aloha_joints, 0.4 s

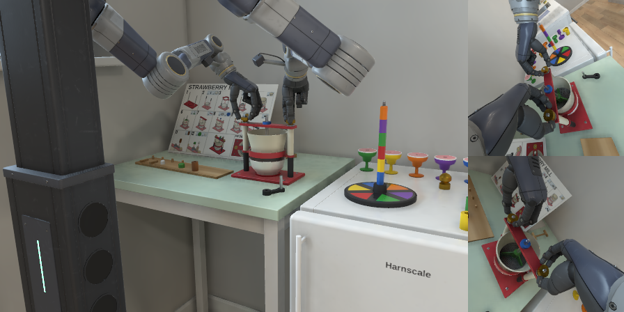R joints 41 55 -78 86 46 -62 11, 569 -127 1039, 0 -1 -100, 88 47 0, 25, tips 15 26 125, 25 65 126, 6 67 126, -10 42 56, -22 42 51. L joints -31 52 47 62 1 -95 -80, 571 26 1039, 0 0 -100, -26 97 -1, 25, tips 15 -25 125, 24 -65 126, 6 -66 125, -10 -42 56, -22 -42 51. Torso joints 752. Base. Camera -564 -655 1218, 82 53 -23, 53 -85 -3
[-0.546, 0.908, 0.827, 1.080, 0.021, -1.663, -1.396, 0.26, 0.015, -0.025, 0.125, 0.024, -0.065, 0.126, 0.006, -0.066, 0.125, -0.010, -0.042, 0.056, -0.022, -0.042, 0.051, 0.724, 0.955, -1.353, 1.502, 0.806, -1.075, 0.195, 0.26, 0.015, 0.026, 0.125, 0.025, 0.065, 0.126, 0.006, 0.067, 0.126, -0.010, 0.042, 0.056, -0.022, 0.042, 0.051, 0.752, 0.000, 0.000, 0.000]

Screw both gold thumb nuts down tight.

[-0.818, 0.777, 0.941, 1.381, -0.183, -1.376, -0.763, 0.30, 0.015, -0.025, 0.124, 0.024, -0.069, 0.126, 0.006, -0.068, 0.125, -0.010, -0.041, 0.060, -0.021, -0.039, 0.055, 0.638, 1.068, -1.272, 1.166, 1.469, -1.171, -0.875, 0.30, 0.015, 0.026, 0.125, 0.024, 0.069, 0.126, 0.006, 0.068, 0.126, -0.010, 0.041, 0.062, -0.021, 0.040, 0.056, 0.752, 0.000, 0.000, 0.000]
